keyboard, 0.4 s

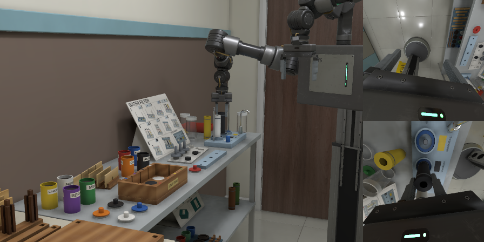R 218 379 2387, 0 100 0, 99 0 -10, 38. L 437 120 1660, 0 100 0, -79 0 62, 110. Base. Camera 528, 0 17 99, 100 0 0

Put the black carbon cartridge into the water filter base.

R> f4 w1 x10
